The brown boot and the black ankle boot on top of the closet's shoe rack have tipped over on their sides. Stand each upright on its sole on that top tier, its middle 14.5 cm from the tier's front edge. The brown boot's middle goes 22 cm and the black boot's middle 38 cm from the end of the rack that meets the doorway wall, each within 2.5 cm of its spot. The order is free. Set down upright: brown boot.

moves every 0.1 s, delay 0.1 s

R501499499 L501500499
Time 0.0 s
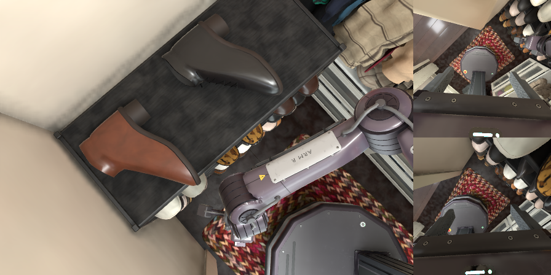C583 R522771235500600500507500600110e579679277 L531698179500600500507500600110e553577125

R500497498502500503500 L504498497
R497493498505499507500 L508496495
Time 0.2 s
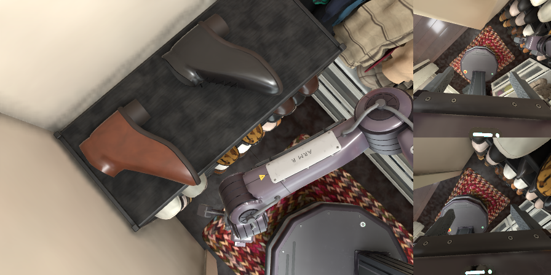C583 R521770235499600500507500600110e579679277 L531699179500600500507500600110e553577125

R496489497509499510500 L513493492
R493485496513499514500 L519491488
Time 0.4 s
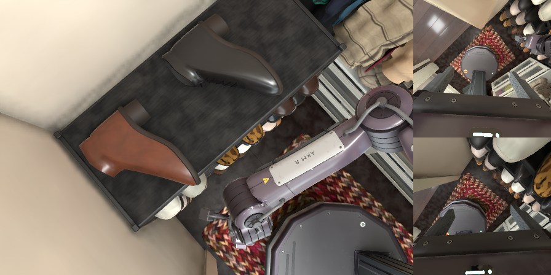C583 R520769235493600505506495600110e580679278 L533697178500600500507500600110e554576124

R492480496515498517500 L523489485
R491476496516497518500 L525487484
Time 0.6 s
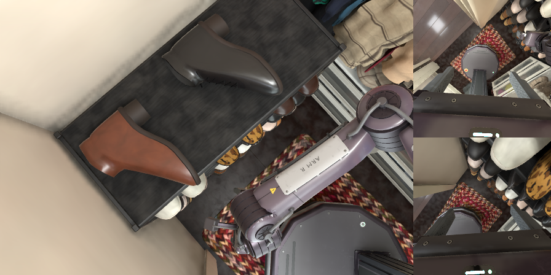C583 R519765234482597516507485599110e580679278 L537695175500600500507500600110e555574121

R491472497517496517500 L525487485
R491466498518495516500 L524488486
